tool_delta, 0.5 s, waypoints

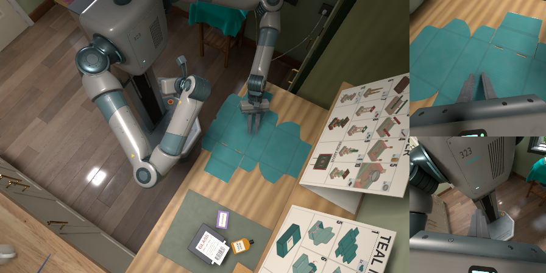R -182 812 553, -58 62 54, 82 41 41, 0. L 228 1134 470, 5 85 -52, -100 1 -7, 23. Base. Camera 2053, -1 93 36, 100 1 0

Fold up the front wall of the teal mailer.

R435626553463462553500 L488503509499497500501 B500500500
